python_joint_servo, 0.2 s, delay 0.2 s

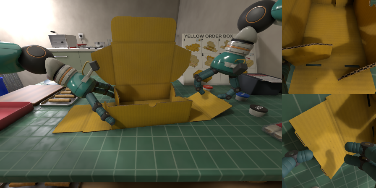R joints 78 68 -62 93 90 -72 -35, 541 -247 46, 7 21 -98, 23 95 22, 49, tips 0 -34 131, 12 32 130, -12 32 130. L joints 62 60 -54 97 110 -43 34, 504 83 33, 10 -78 -62, -99 -12 0, 126, tips 0 92 135, 12 -73 145, -12 -71 147. Torso joints 432. Base. Head 0 26. Camera 194 -1 219, 90 0 -43, 0 -100 0
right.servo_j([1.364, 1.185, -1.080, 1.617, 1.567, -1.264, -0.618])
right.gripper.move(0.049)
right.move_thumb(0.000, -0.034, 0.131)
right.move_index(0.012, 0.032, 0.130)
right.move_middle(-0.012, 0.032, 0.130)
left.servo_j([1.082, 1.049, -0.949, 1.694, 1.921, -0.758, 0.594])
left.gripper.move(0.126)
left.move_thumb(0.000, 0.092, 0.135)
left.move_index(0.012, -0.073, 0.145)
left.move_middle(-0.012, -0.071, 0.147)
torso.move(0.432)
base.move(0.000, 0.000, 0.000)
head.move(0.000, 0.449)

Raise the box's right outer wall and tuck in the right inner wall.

right.servo_j([1.379, 1.169, -1.074, 1.628, 1.574, -1.270, -0.592])
right.gripper.move(0.032)
right.move_thumb(0.000, -0.023, 0.130)
right.move_index(0.012, 0.033, 0.130)
left.servo_j([1.083, 1.041, -0.959, 1.689, 1.905, -0.746, 0.606])
left.move_thumb(0.000, 0.059, 0.148)
left.move_index(0.012, -0.055, 0.151)
left.move_middle(-0.012, -0.050, 0.152)
head.move(0.002, 0.448)
